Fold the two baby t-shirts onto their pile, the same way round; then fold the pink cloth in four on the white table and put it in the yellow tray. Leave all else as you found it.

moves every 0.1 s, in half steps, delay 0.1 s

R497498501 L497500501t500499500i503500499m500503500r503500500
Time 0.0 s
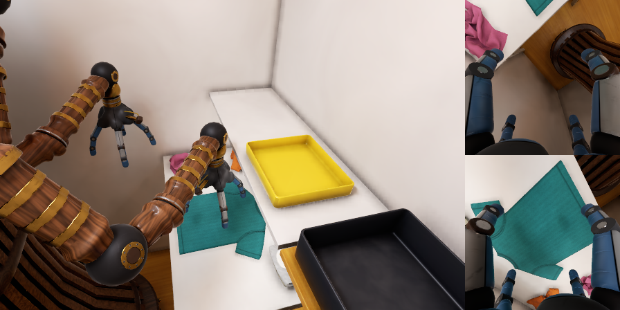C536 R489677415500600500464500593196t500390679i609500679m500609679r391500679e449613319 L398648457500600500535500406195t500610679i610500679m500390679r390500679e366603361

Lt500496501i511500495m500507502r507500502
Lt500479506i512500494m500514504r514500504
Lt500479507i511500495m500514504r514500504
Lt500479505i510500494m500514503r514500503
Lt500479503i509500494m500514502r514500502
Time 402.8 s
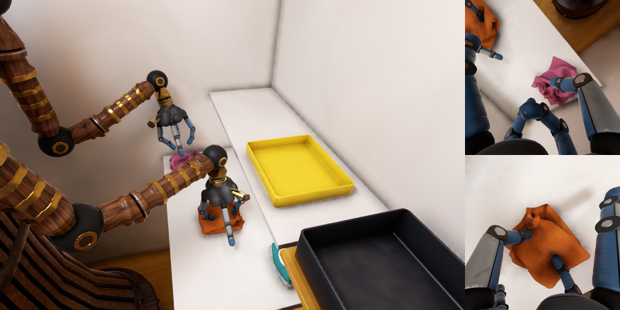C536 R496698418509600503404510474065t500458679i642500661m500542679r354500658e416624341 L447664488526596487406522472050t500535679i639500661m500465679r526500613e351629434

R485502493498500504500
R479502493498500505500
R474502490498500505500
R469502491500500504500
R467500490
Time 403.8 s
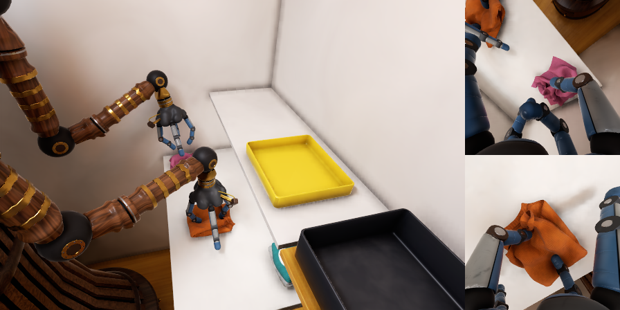C536 R482699414503600501404503474064t500458679i642500661m500541679r354500658e408626336 L447664488526596487406522472050t500535679i639500661m500465679r526500613e351629434

R467498490
R467500490
R469500491
R467500490
R467500490
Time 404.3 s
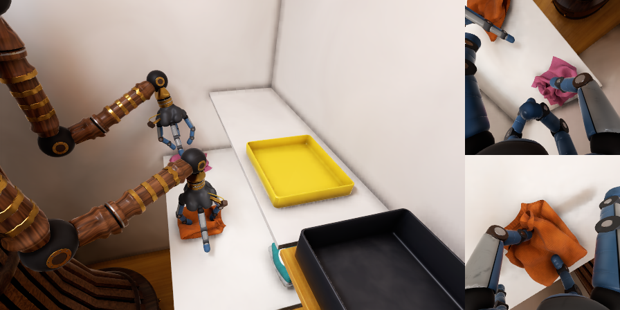C536 R474699411503600501404503474064t500457679i642500661m500541679r354500658e403628332 L447664488526596487406522472050t500535679i639500661m500465679r526500613e351629434

R467500490
R468500488
R468498488
R467500490
R467500490
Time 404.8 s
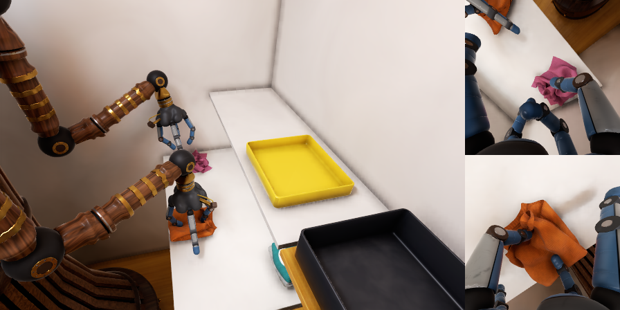C536 R465699409503600501404503474064t500457679i642500661m500541679r354500658e397629326 L447664488526596487406522472050t500535679i639500661m500465679r526500613e352629435

R472500490
R477500492
R483498494
R487500494
R493500497
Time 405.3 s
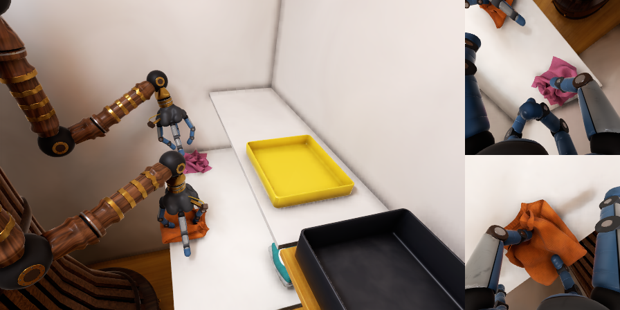C536 R458699407503600501404503474064t500457679i642500661m500541679r354500658e393629323 L447664488526596487406522472050t500535679i639500661m500465679r526500613e352629435

R496500498
hold
hold
R495498496
R491498496
R485498493499500502500
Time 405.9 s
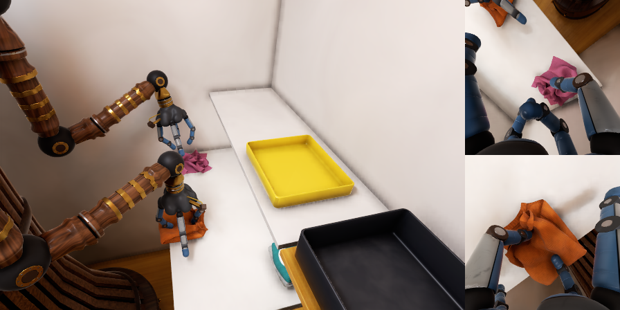C536 R457699407503600501404503474064t500457679i642500661m500541679r354500658e393629323 L447664488526596487406522472050t500535679i639500661m500465679r526500613e352629435

R483498494
R483498494498500504500
R483498494
R485498493501500503500
R487500494
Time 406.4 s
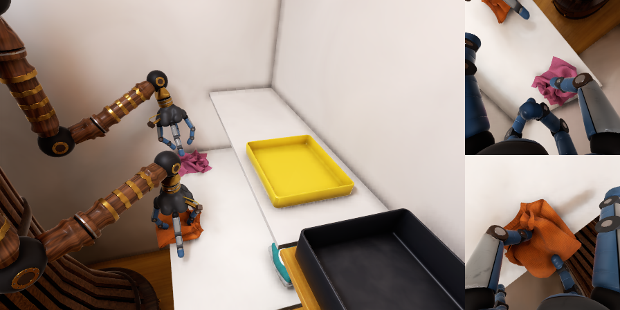C536 R454698406501600500404501474065t500457679i642500661m500542679r354500658e392629322 L447664488526596487406522472050t500535679i639500661m500465679r526500613e352629435

hold
hold
hold
hold
R499494497
R499486497
